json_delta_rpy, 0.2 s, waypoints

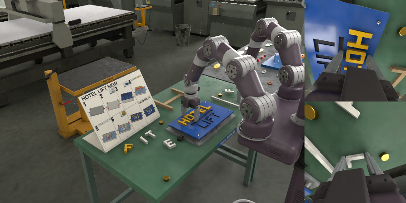R 367 -377 20, 0 0 -100, -28 -96 0, 60. L 468 47 53, 0 0 -100, 100 0 0, 72. Base. Camera -268 1089 871, 61 -62 -49, -73 -68 -4

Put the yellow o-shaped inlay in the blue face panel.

{"right": {"position": {"x": 0.6, "y": 0.1, "z": 0.8}, "rotation": {"roll": 0.1, "pitch": 0.1, "yaw": 0.0}, "grip": 0.21}, "left": {"position": {"x": -0.3, "y": 0.0, "z": -1.1}}, "base": {"forward": -0.1, "left": 0.0, "turn_left": 0.0}}
